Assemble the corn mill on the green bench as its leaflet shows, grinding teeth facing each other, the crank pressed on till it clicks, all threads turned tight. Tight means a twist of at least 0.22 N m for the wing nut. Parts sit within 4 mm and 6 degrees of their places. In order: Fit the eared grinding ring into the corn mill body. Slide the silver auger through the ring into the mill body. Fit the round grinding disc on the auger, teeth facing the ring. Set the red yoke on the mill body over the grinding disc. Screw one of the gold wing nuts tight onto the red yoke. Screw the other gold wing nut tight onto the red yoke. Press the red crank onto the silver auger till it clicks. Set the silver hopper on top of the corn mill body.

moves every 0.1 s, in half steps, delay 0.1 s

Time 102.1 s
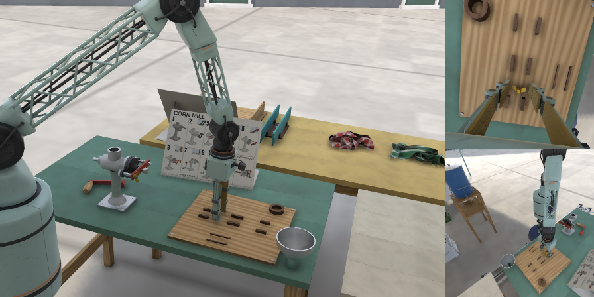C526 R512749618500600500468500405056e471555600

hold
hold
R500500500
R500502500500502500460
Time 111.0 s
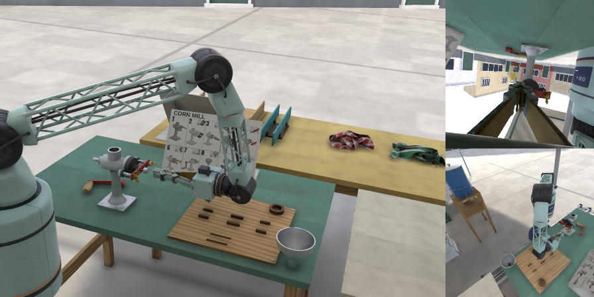C526 R451722638406502533467500406000e498606598

R480500505
hold
hold
R497496494
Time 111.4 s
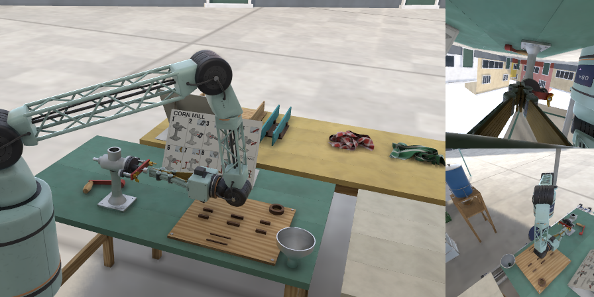C526 R448722639406500533467500406000e497608600

R496484490
R498452491
R499428499
R501440504
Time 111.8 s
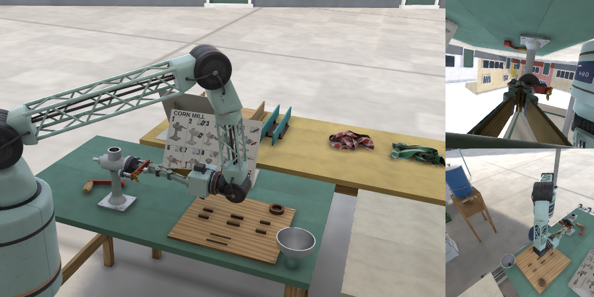C526 R447715637406500534466500406000e497604598

R506472516
R514492539
R519500556
R516508547
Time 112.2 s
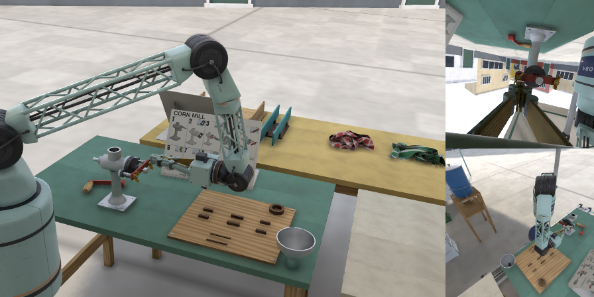C526 R449709643406501533467500406000e493596600

R507518526
R501548507
R499574501
R497562494
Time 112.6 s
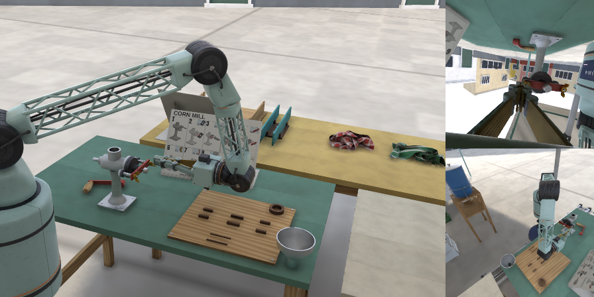C526 R451718648405500532468500405000e495607606

R494528484
R488508463
R480502445
R484494453
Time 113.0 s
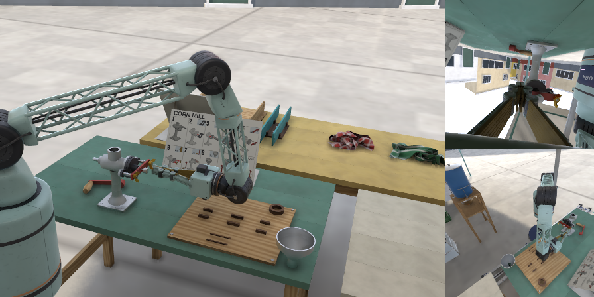C526 R449722643406499533467500406000e497610603

R493482474
R498452491
R499426499
R501440507
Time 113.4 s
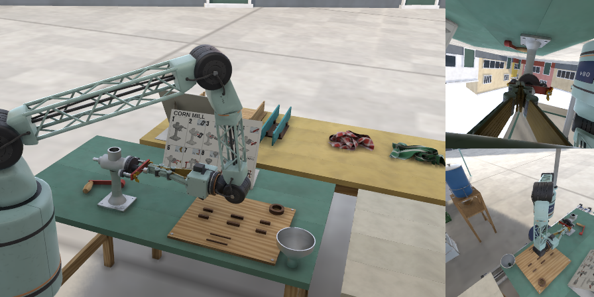C526 R447715637406500534466500406000e497604598

R506472516
R514492539
R519500556
R516508547
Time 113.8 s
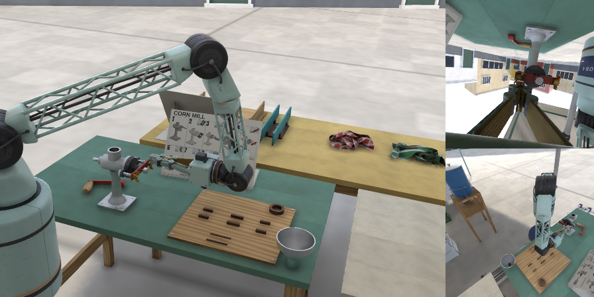C526 R450709645405501533467500405000e493597603

R509518524
R502548509
R500574503
R497562494
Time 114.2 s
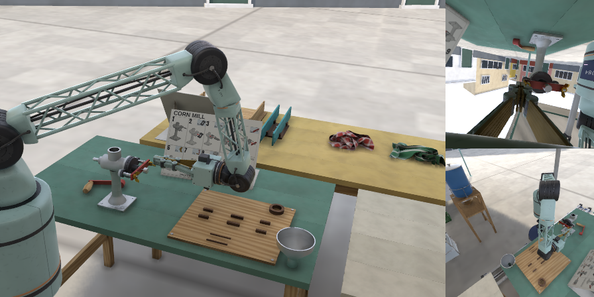C526 R451716648405500532468500405000e493602606

R494528484
R485508462
R479502444
R484494453
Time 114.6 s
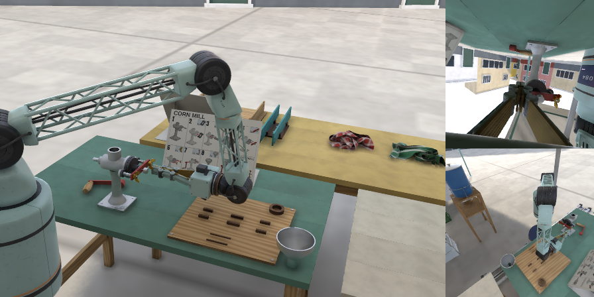C526 R448722643406499533467500406000e496610604

R493482474
R496454493
R499426499
R503440506
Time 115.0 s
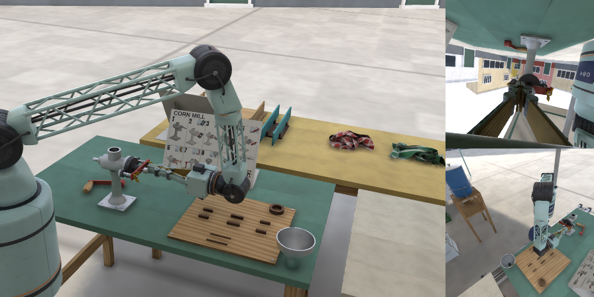C526 R447715638406500534466500406000e497604598

R505472514
R514492539
R519498556
R516508547
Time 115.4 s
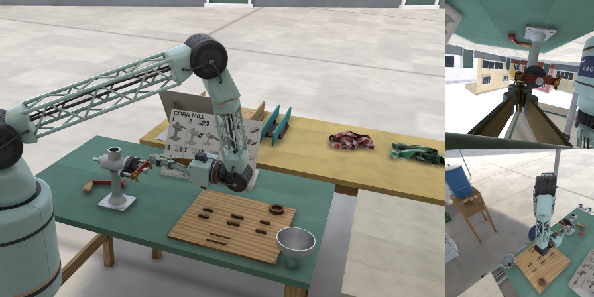C526 R449709643406501533467500406000e493596600

R507520526
R502548509
R501572501
R497562494
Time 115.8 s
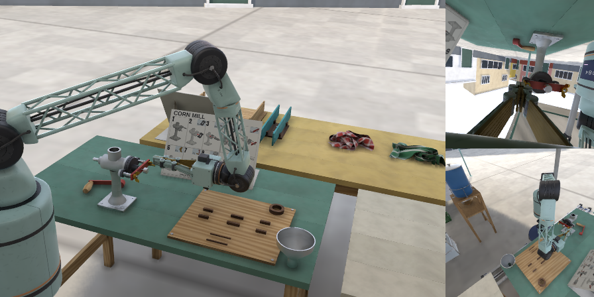C526 R450716648405500532468500405000e493602606

R492530485
R485508462
R481502444
R484494453
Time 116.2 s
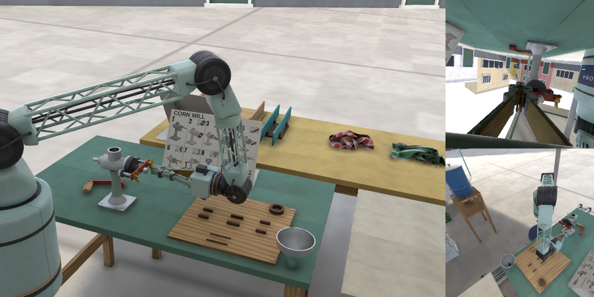C526 R447722641406499534466500406000e497609601

R493482474
R498452491
R499426499
R501440507
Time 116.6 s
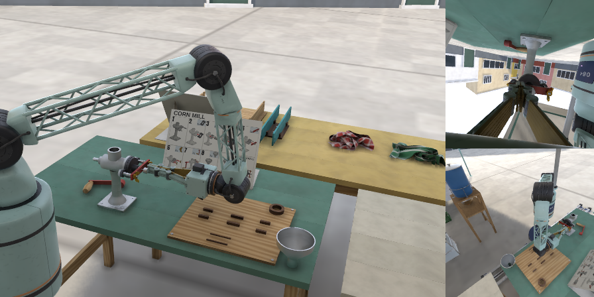C526 R446715638406500534466500406000e497604598

R506472516
R514492539
R519498556
R516506547
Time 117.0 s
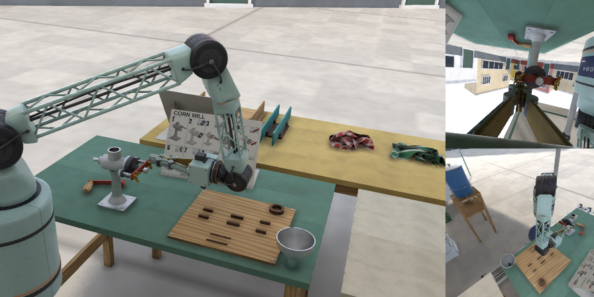C526 R448709643406501533467500406000e493596601

R507518526
R502548509
R499574501
R497562494
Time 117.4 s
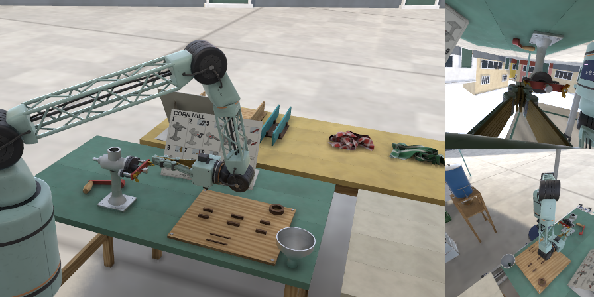C526 R450716648405500532468500405000e493602606

R494528484
R486508461
R480502445
R484494453
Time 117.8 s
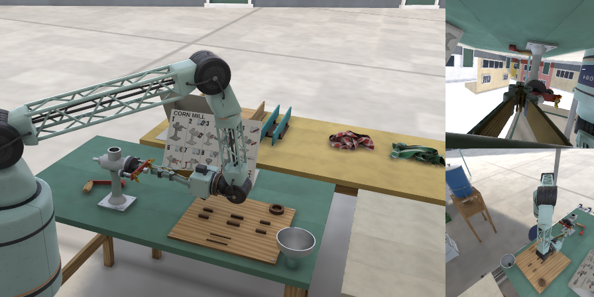C526 R448722643406499533467500406000e496610604

R493488474
hold
R499496499
hold
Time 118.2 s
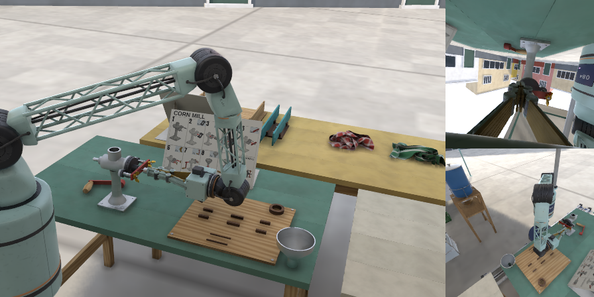C526 R446721638406500534466500406000e497607599

hold
hold
hold
R510500496
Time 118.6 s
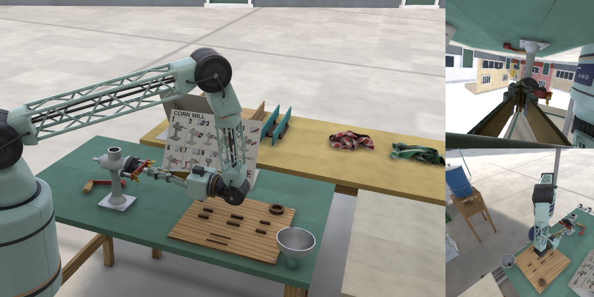C526 R446721638406500533467500406000e497606599

R520500492501500499500
R520498495510500496500
R511498501524500491530
R506496503542500486500
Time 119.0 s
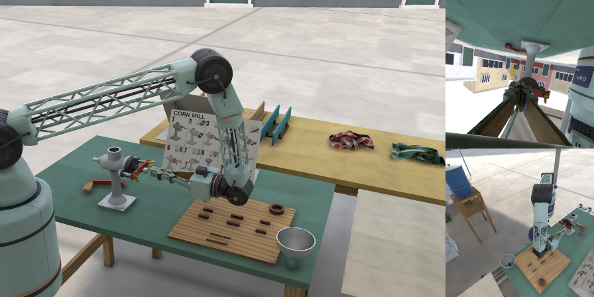C526 R450720637406500533467506406000e498607598

R504494504556500481500
R505492506565500479500
R504492507566500478500
R504492507566500478500
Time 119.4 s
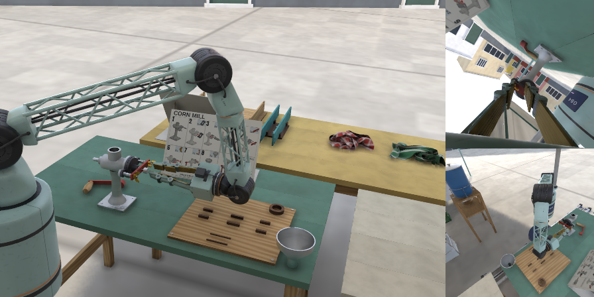C526 R451719638406500533472551419030e497606598

R504492507568500476500
R505494509568500476500
R505494509566500478500
R504492507566500478500
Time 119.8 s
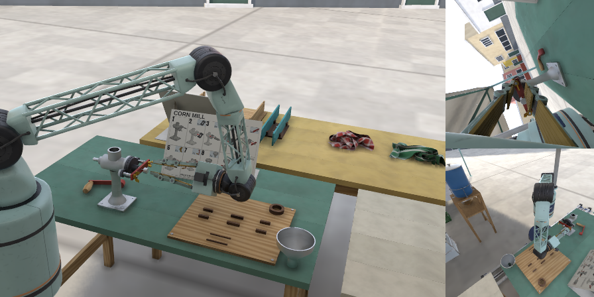C526 R452717640406500533485589456030e497605599

R504492507566500478500
R504494507558500480500
R503496506546500485500
R490496507529500490500
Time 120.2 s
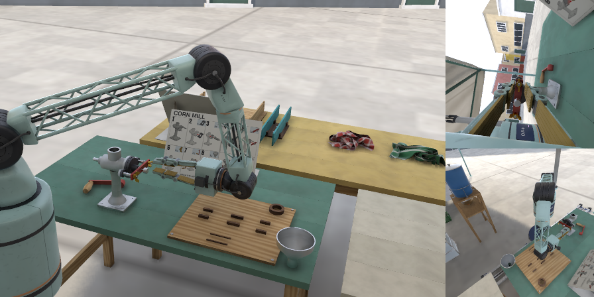C526 R453716641405500533501600501030e496604600

R478498509512502495500
R473498509
R478500506500500500483
R488500505
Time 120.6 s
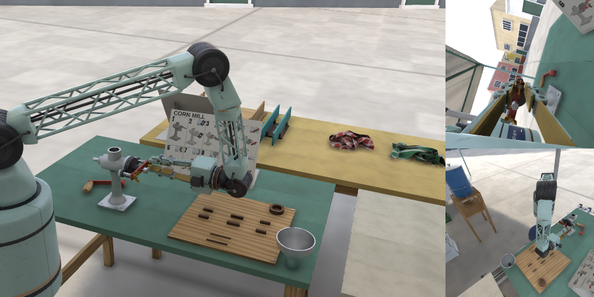C526 R448716643406500533504599511030e495603602

hold
hold
R500500500494500503500
R500500500467500511500
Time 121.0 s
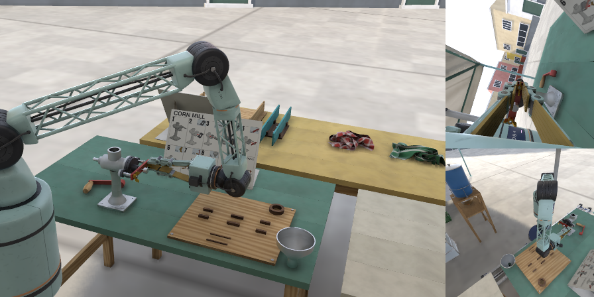C526 R447716643406500533504599510016e494602603

R500500500438500521495
R500500500427500526500
R500500500425500528500
R500500500425500528500
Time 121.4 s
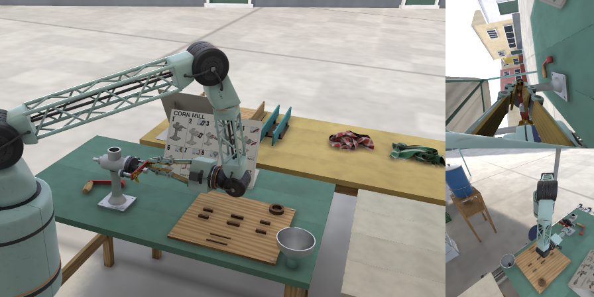C526 R447716643406500533488593465016e494602603

R500500500424500526500
R500500500424500526500
R500500500424500526500
R500500500424500526500
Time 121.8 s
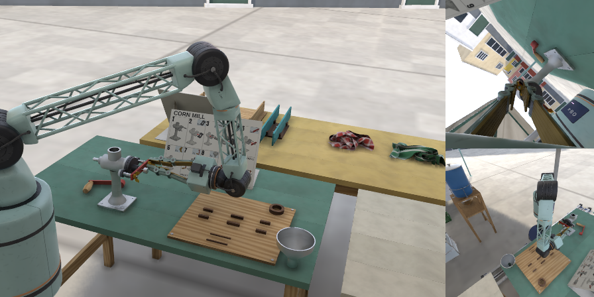C526 R447716643406500533472554420016e494603603

R500500500438500521500
R500500500467500511500
hold
hold
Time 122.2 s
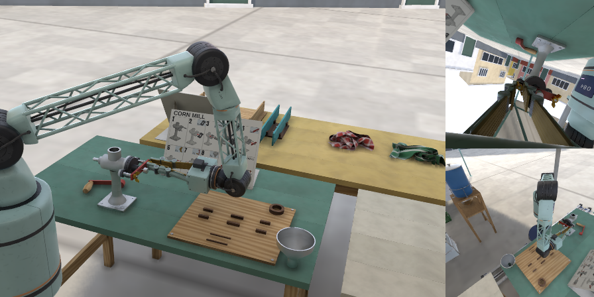C526 R447716643405500533468521408017e494602603

R500500500496500501517
hold
hold
hold
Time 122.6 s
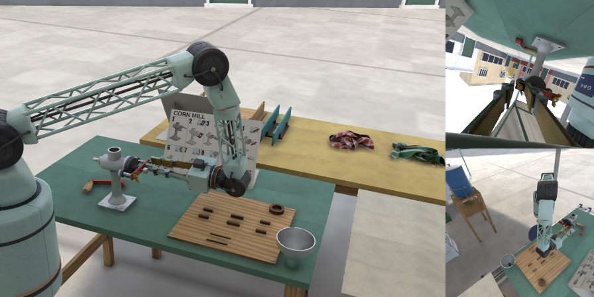C526 R447716643405500533468519407034e494602603

hold
hold
R512500495
R526500490501500499500
R542496486507498496500
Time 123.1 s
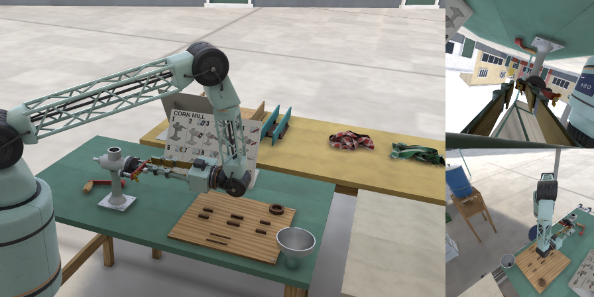C526 R448716643405500533468519407034e495603603

R550488487512494492494
R536476497524488481500
R514466509535482473500
R502462514540480469500
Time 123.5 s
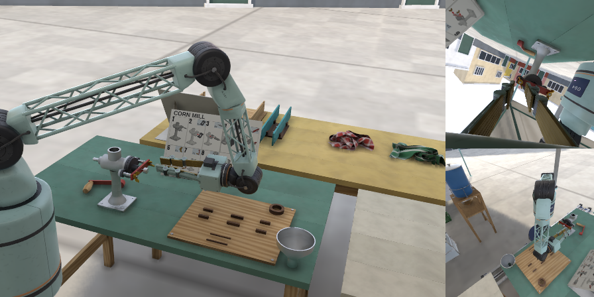C526 R457713641404504529474531408029e495600600

R504462513540480469500
R501462513540478469500
R496466517540476469500
R489472524540476472500
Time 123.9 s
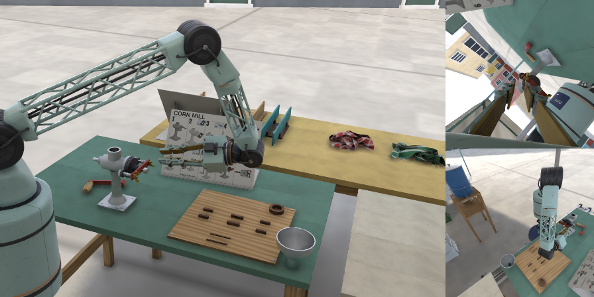C526 R458705644404520518498561421029e486584606

R480476529539474475500
R473482533539472475500
R470486535539470475500
R464490538538470476500
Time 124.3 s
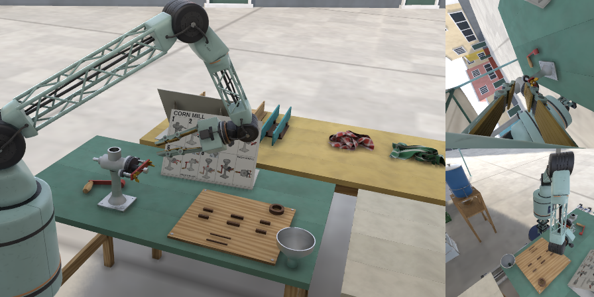C526 R454699650407536508526580446029e475570613

R458494541536468478500
R454496545536468480500
R451498547536468480500
R450502546533468480500
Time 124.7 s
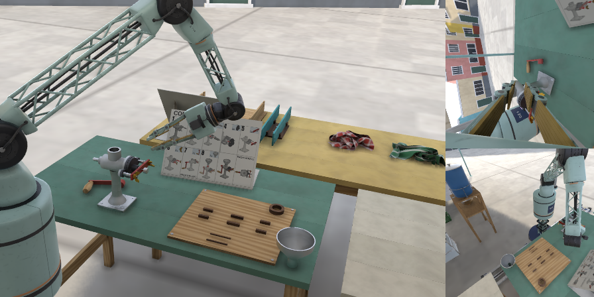C526 R445698659413550498549585480029e462559622

R448502544532470482500
R447508546532468482500
R447510546535466482500
R446516544535466482500
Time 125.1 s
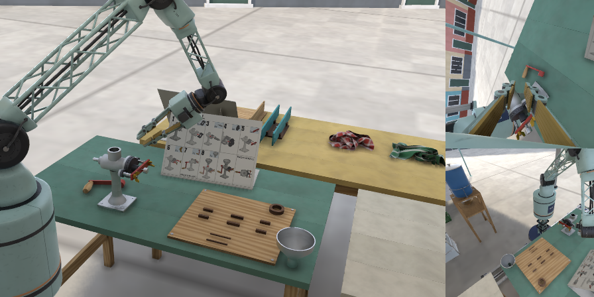C526 R433699669422562491561578516029e447550631

R447520540535464482500
R446526536535464482500
R448530532535462482500
R449538522532462482500
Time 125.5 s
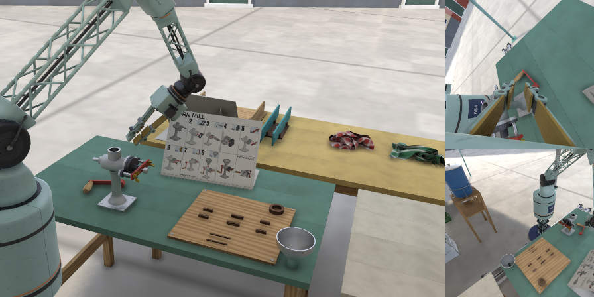C526 R421704678434574489559561552029e432543638

R453546516531462483500
R456554508531460483500
R459564500529458484500
R461572493529458484500
